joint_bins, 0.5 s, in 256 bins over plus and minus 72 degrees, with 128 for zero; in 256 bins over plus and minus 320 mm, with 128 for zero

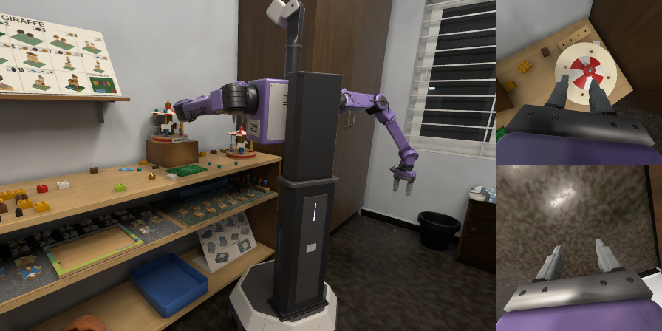R joints 144 84 -75 66 49 -41 -25, -15 -729 651, 0 0 -100, 100 7 0, 60. L joints 75 34 115 117 -88 -112 -87, 518 45 1009, 55 -17 -82, -30 -95 0, 40. Torso joints 706. Base. Camera -897 618 1120, 88 -40 -24, -41 -91 3

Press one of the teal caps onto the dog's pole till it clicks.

128 128 128 128 128 128 128 163 138 163 121 141 185 110 147 93 128 128 128 128
